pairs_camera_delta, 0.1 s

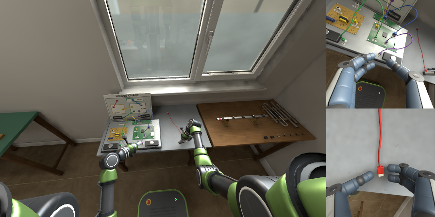R 199 287 958, 14 61 78, 86 -46 21, 26, tips 0 -22 130, 12 21 131, -12 21 130. L -190 242 743, 0 7 100, 93 -37 2, 24, tips 0 21 145, 12 -20 147, -12 -20 146. Base. Camera 1668, 0 -67 -74

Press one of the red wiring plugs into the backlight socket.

R: position x=+0 y=+0 z=+0 grip=-7 thumb thumb_x=+0 thumb_y=+5 thumb_z=+0 index index_x=+0 index_y=-6 index_z=-1 middle middle_x=+0 middle_y=-5 middle_z=+0 | L: position x=+0 y=+0 z=+0 grip=+1 thumb thumb_x=+0 thumb_y=+0 thumb_z=+0 index index_x=+0 index_y=+0 index_z=+0 middle middle_x=+0 middle_y=+0 middle_z=+0 | base forward=+0 left=+0 turn_left=+0.0
